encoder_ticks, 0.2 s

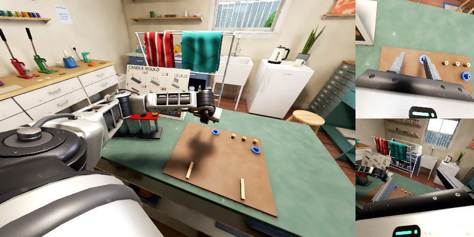R joints 52 57 -2 138 -102 63 3, 394 -161 457, 74 66 -7, 63 -66 40, 110. L joints 65 50 -71 106 -141 79 69, 557 252 101, 61 15 -78, 24 -97 0, 50. Torso joints 437. Base. Head 41 38. Camera 105 57 464, 60 52 -61, 66 -75 0
2637,2694,2023,3615,890,2766,2077,110,2788,2614,1243,3249,441,2945,2834,50,437,0,0,2048,2517,2475

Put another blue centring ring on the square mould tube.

2635,2694,2025,3616,890,2765,2076,110,2792,2553,1215,3183,418,2902,2821,50,438,0,0,2048,2515,2475
